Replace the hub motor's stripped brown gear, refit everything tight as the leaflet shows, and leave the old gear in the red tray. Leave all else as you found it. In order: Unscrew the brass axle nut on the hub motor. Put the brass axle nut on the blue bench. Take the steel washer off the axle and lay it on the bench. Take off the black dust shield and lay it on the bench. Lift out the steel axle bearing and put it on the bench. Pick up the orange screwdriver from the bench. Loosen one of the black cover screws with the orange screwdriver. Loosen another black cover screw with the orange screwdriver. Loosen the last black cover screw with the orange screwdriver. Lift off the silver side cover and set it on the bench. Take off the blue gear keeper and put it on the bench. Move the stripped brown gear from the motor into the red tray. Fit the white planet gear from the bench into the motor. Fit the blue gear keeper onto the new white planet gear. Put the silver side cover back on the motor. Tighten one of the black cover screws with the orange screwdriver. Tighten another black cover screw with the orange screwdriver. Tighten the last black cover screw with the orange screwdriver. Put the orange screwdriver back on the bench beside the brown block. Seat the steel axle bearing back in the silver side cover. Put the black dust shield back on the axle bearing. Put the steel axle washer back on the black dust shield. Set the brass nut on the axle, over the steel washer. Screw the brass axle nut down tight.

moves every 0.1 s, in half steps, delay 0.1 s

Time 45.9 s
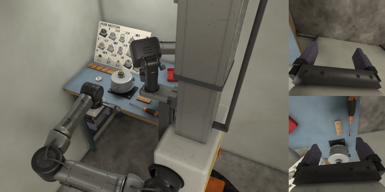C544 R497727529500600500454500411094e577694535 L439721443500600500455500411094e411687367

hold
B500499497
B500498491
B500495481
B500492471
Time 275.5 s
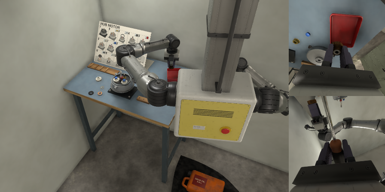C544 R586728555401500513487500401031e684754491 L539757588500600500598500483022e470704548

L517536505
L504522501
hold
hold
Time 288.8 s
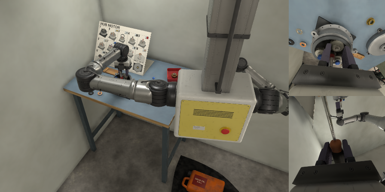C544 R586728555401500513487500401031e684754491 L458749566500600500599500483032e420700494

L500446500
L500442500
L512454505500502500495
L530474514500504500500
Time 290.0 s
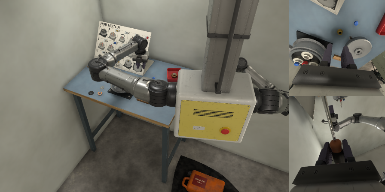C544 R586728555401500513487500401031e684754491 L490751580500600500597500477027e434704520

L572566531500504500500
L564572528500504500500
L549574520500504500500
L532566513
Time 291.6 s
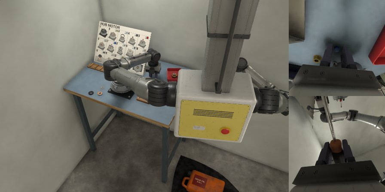C544 R586728555401500513487500401031e684753491 L505779586500600500596500473027e447715531

L500508500
hold
hold
hold
L500500500500500500473
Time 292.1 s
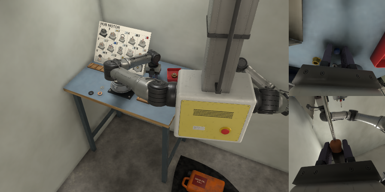C544 R586728555401500513487500401031e684754491 L505780586500600500596500473027e447716531

hold
hold
hold
hold
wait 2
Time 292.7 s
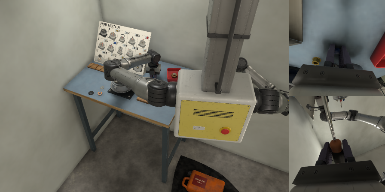C544 R586728555401500513487500401031e684754491 L505780586500600500596500473015e447716531

hold
L500498500
L500494500
L499488501
L499484501
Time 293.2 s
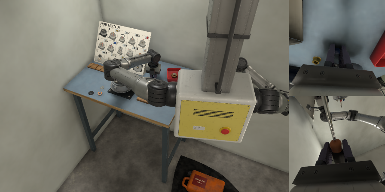C544 R586728555401500513487500401031e684754491 L505778586500600500596500473015e447715531

L497468500
L491444495
L477424490499498499500
L458416484499496499500
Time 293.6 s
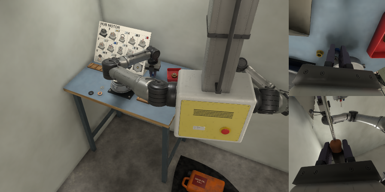C544 R586728555401500513487500401031e684754491 L503768585500600500596500474015e444711529

L444416476499496501500
L434420472499496501500
L428428469500496500500
L423432468500496500500
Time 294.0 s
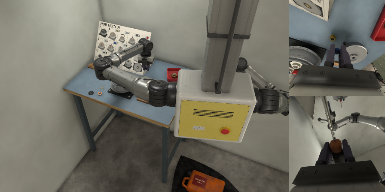C544 R586728555401500513487500401031e684754491 L488749579500600500597500477015e434704519

L419438464500496500500
L415444463497496500500
L413450462497496500500
L412456463500496500500
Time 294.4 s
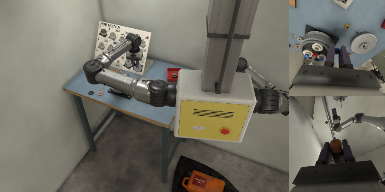C544 R586728555401500513487500401031e684754491 L472739572500600500598500479015e425700506

L419470464500494500500
L436490472
L458512481499496501500
L483532492
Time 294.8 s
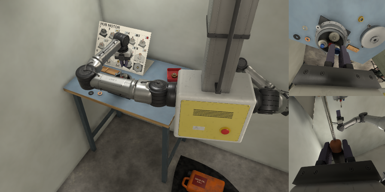C544 R586728555401500513487500401031e684754491 L458736566500600500598500482015e420698495

L496544499
L500548500
L500542500
L500534500
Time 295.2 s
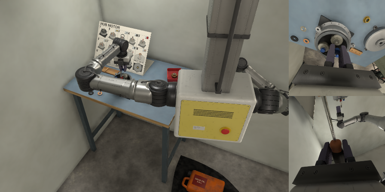C544 R586728555401500513487500401031e684754491 L458745566500600499599500483015e420700494

L500526500
L501516501
L500508500
hold
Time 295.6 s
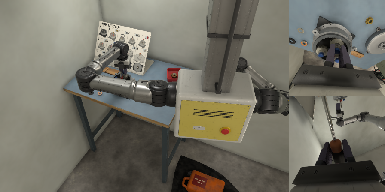C544 R586728555401500513487500401031e684754491 L458749566500600499599500483015e420700494

hold
hold
L501508501
L501516501
L500516500
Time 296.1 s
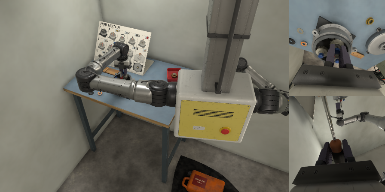C544 R586728555401500513487500401031e684754491 L458751566500600499599500483015e420701494

L500510500
hold
hold
L500500500
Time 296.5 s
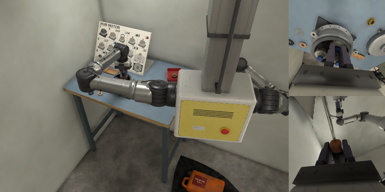C544 R586728555401500513487500401031e684754491 L458752566500600499599500483015e420701494

hold
L500502500
L500506500
L500512500
L500516500
L500518500
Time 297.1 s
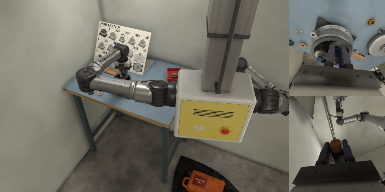C544 R586728555401500513487500401031e684754491 L458753566500600500599500483015e420701494

L500520500
L500516500
L500510500
L500502500
L500498500
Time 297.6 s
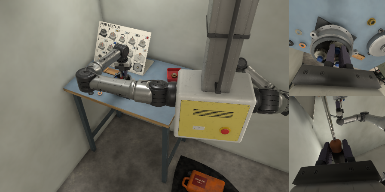C544 R586728555401500513487500401031e684754491 L458753566500600500599500483015e420701494

L500496500
hold
hold
hold
